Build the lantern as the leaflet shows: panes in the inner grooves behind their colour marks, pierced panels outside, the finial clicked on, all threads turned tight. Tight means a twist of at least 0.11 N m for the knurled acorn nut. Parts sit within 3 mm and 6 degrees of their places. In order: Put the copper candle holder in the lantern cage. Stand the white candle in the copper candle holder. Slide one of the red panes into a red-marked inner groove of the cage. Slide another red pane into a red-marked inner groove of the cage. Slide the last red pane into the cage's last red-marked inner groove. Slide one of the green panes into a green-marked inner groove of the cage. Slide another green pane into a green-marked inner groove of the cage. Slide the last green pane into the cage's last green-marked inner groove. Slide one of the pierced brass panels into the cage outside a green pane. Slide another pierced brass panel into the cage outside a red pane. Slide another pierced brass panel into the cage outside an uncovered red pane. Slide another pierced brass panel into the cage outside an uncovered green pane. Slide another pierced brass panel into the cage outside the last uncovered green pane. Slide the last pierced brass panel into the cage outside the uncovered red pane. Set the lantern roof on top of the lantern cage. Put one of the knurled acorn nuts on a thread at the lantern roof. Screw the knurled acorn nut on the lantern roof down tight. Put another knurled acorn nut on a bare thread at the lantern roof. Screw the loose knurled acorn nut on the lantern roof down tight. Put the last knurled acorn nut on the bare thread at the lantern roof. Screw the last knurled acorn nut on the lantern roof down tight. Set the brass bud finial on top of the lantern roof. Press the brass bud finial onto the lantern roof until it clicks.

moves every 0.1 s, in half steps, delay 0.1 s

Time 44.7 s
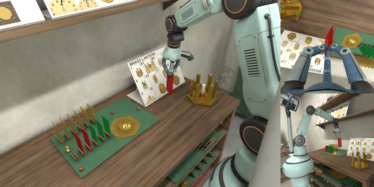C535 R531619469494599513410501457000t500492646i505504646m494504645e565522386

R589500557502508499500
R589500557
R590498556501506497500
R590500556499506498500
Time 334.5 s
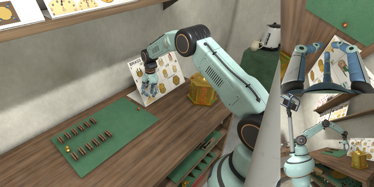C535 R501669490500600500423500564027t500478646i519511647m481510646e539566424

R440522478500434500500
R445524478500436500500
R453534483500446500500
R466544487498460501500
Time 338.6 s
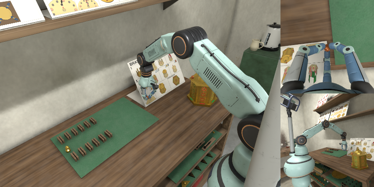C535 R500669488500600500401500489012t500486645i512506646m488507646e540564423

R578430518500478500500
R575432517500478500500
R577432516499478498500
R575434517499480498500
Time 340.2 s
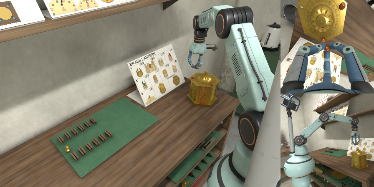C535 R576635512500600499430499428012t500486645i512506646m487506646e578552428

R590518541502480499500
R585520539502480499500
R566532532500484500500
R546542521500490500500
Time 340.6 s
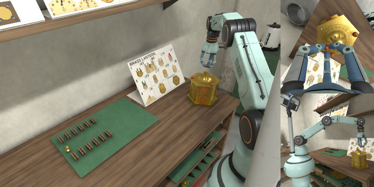C535 R596640521500600500442500419012t500486645i512506646m487506646e588564436

R525538511502494499500
R511528504
R503516501
hold
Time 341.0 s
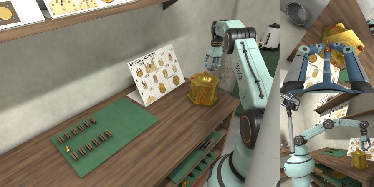C535 R603647525499600500447500415012t500486645i512506646m487506646e592572439

hold
hold
R498502501
R500506500
R502508499
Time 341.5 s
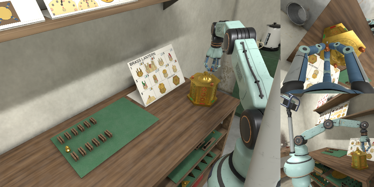C535 R602648525500600500446500416012t500486645i512506646m487506646e592572439

R502508499
R502510499
R500510500
R500510500
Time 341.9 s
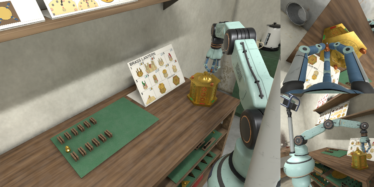C535 R603650524500600500446500416012t500486645i512506646m487506646e592573439

R500510500
R500510500
R500508500
R500506500
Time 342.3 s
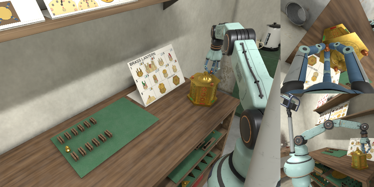C535 R603653524500600500446500416012t500486645i512506646m487506646e592574439

R500506500
R500506500
R500506500
R500504500
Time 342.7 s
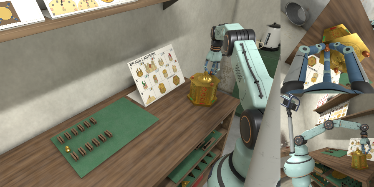C535 R603654524500600500446500416012t500486645i512506646m487506646e592574440

hold
hold
R500502500500546500500t500515493i481490488m518489489
R500502500500594500500t500515492i480489487m519489488
R500502500500612500500t500515492m519488488
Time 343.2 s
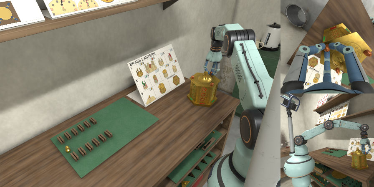C535 R603655525500600500435500424012t500486645i512506646m487507646e592574440

R500502500500612500500
R500502500500612500500
R500502500500612500500
R500502500500612500500
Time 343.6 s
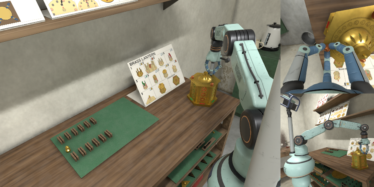C535 R603655525500600500400500498011t500486645i512506646m488507646e592574440

R500502500500614500500
R502502499500612500500
R502502499500610500500
R502500499500612500500
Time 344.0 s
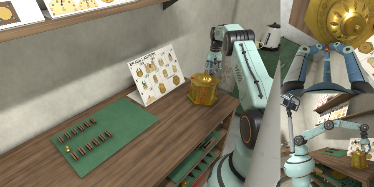C535 R603655525500600500433500574011t500486645i512506646m488507646e592575440

R500500500502614499500
R500502500502612499500
R501500497500612500500
R502500499501612502500
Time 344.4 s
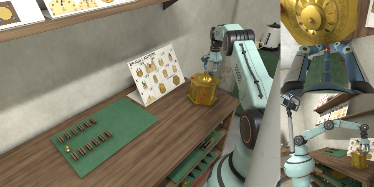C535 R603655525500600500512500599011t500486645i512506646m488507646e592574440

R502502499500612500500i479490486
R501500497500612500500
R500500500502610499500
R500500500502612499500
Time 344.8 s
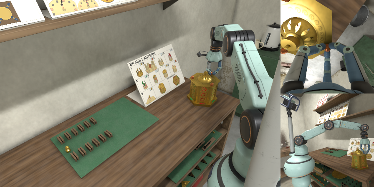C535 R603655525500600500582500557011t500486645i513506646m488507646e592575440

R499500498500612500500
R499500498500612500500
R502500499500612500500t500515492i478490486m517486488
R502500499502612499500
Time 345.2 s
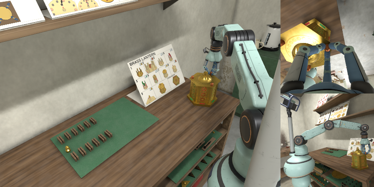C535 R603655525500600500597500476011t500486645i513506646m488507646e592575440

R499500498502612499500
R499500498500612500500
R500500500500606500500t500512494i483493491m514490492
R500500500500564500500t500504498i494498497m505497497
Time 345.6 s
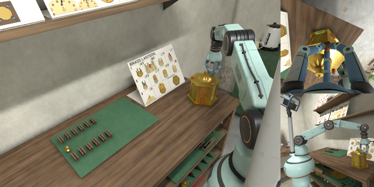C535 R603655525500600500545500411011t500486646i512506646m488506646e592575440

R499500498500514500500t500499500i501500500m499500500
R500500500500456500500t500497500i503501500m497501500
R500500500500408500500t500497500i502502500m497501500
R500500500500390500500
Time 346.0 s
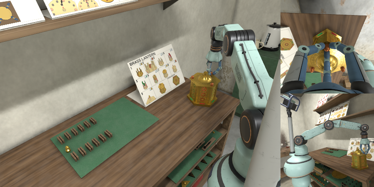C535 R603655525500600500533500406016t500483646i514507646m486507646e592575440

R500500500500386500500i502501500m499502500
R500500500500384500500i502501500m499502500
R500500500500384500500t500499500i502502500
R500498500500384500500m499501500
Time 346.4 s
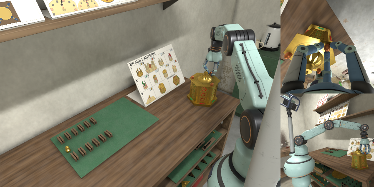C535 R603655524500600500593500463020t500482646i516508646m484509646e592574440

R500498500500386500500
R500500500498386501500
R500502500498386501500
R500502500500386500500
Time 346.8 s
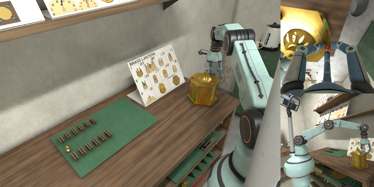C535 R603654524500600500588500547023t500481646i517510646m483509646e592574440

R500500500500386500500
R500498500500386500500
R500500500500386500500
R500500500499386498500
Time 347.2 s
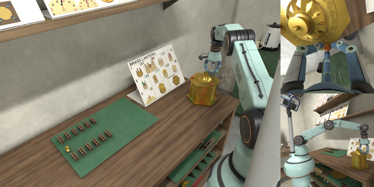C535 R603655525500600500521500598023t500481646i517510646m483509646e592574440

R500500500499386498500
R500500500498386501500
R500500500498384501500
R500500500500386500500
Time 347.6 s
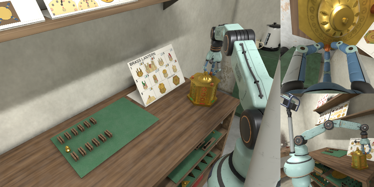C535 R603655524500600500438500579023t500481646i517510646m483510646e592575440

R500500500500386500500
R500500500499386498500
R500500500499386498500
R498500501500386500500
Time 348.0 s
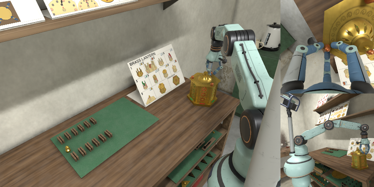C535 R603655524500600500400500504023t500481646i517510646m483509646e592575440

R500500500500386500500t500503500i496498500m504498500
R500500500500384500500
R500500500498394501500t500503500i496498500
R500500500500434500500t500503501i496498500m504498500
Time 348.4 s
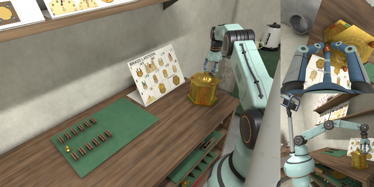C535 R603655525500600500432500426018t500483646i515509646m485508646e592574440

R500500500500478500500t500499500i496497500m504498500
R500500500500496500500t500501499i497498498m503498498
R500502500t500508495i489493493m511494493
Rt500515493i482489488m518490488
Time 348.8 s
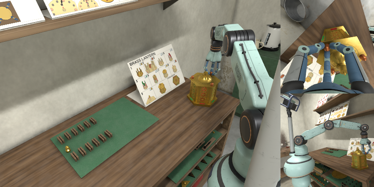C535 R603655524500600500457500410015t500483646i513508647m487507647e592575440

Rt500516492i480488486m520489486
Ri480489487m520489487
hold
hold
R500496500
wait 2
R502498499500548500500
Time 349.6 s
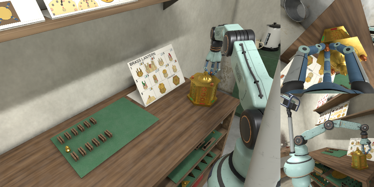C535 R603655525500600500457500410011t500486645i512507646m488507645e592575440

R502498499500598500500
R500498500500614500500
R500498500500614500500
R502498499502614499500
